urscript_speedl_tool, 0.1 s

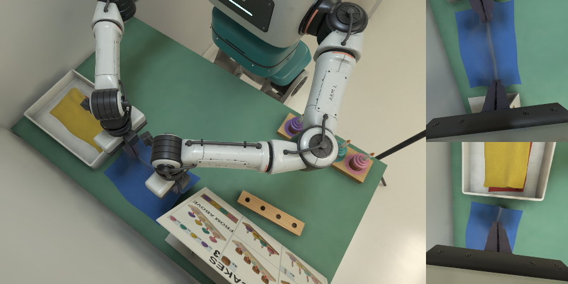R -238 752 260, -6 100 -8, 62 10 78, 2. L -105 753 154, -6 100 -7, 62 9 78, 2. Base. Camera 1590, 0 93 37, 100 0 0

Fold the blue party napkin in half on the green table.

speedl(in_tool([0.007, -0.015, -0.102, 0.36, 0.00, 0.00]), a=5) # right
rq_move(255) # right
speedl(in_tool([0.005, -0.012, -0.106, 0.36, 0.00, 0.00]), a=5) # left
rq_move(244) # left
set_base([0.000, 0.000, 0.00])
